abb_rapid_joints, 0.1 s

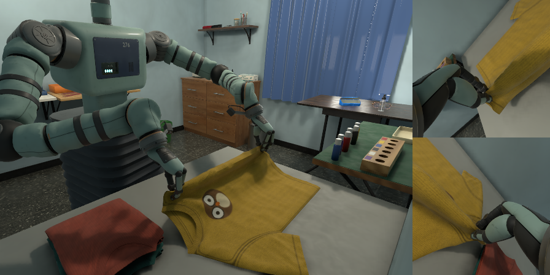R joints 33 41 -35 108 49 -100 89, 509 -213 84, 0 0 -100, 98 -19 0, 0, tips 13 31 105, 18 42 106, 3 42 106. L joints 56 45 -58 86 59 -66 64, 587 166 83, 0 0 -100, -98 20 0, 0, tips 13 -29 105, 18 -40 105, 3 -38 103. Torso joints 278. Base. Camera 827 -577 398, -50 79 -34, 84 54 0
T_ROB_R: MoveAbsJ [33.1,40.7,-35.0,107.7,49.4,-99.7,89.2], vmax, fine, tool0;
T_ROB_R: g_MoveTo 0.0;
T_ROB_R: Set_thumb [13.1,30.7,105.4];
T_ROB_R: Set_index [17.6,42.3,105.5];
T_ROB_R: Set_middle [3.2,42.3,105.7];
T_ROB_L: MoveAbsJ [56.4,44.9,-58.4,86.3,59.3,-66.0,63.9], vmax, fine, tool0;
T_ROB_L: g_MoveTo 0.0;
T_ROB_L: Set_thumb [13.5,-28.9,104.9];
T_ROB_L: Set_index [18.3,-40.5,105.0];
T_ROB_L: Set_middle [3.5,-38.4,103.5];
Set_torso [278.0];
Set_base [0.0,0.0,0.0];

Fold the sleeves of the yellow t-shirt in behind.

T_ROB_R: MoveAbsJ [33.8,41.0,-34.1,108.3,51.1,-101.2,89.4], vmax, fine, tool0;
T_ROB_R: Set_thumb [19.1,73.1,78.7];
T_ROB_R: Set_index [14.8,15.0,88.7];
T_ROB_R: Set_middle [5.2,27.6,96.3];
T_ROB_L: MoveAbsJ [57.2,45.5,-57.9,87.4,60.7,-68.0,64.9], vmax, fine, tool0;
T_ROB_L: g_MoveTo 0.3;
T_ROB_L: Set_thumb [18.6,-69.7,80.2];
T_ROB_L: Set_index [13.5,-13.3,87.5];
T_ROB_L: Set_middle [4.3,-28.3,96.8];
